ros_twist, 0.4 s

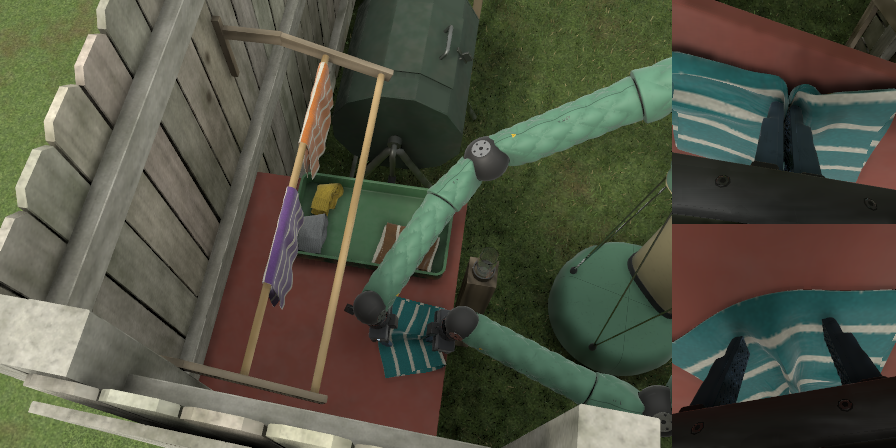R 980 -130 28, -20 14 -97, -53 -85 -2, 65. L 881 -64 19, 28 -20 -94, 52 85 -2, 4. Base. Camera 1178 288 1820, -10 -40 -91, -91 41 -8

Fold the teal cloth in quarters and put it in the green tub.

right_twist: {linear: {x: -0.003, y: 0.000, z: 0.000}, angular: {x: 0.00, y: 0.00, z: 0.00}}
right_gripper: {position: 0.065}
left_twist: {linear: {x: 0.004, y: -0.004, z: 0.048}, angular: {x: 0.00, y: 0.00, z: 0.00}}
left_gripper: {position: 0.001}
cmd_vel: {linear: {x: 0.000, y: 0.000}, angular: {z: 0.000}}
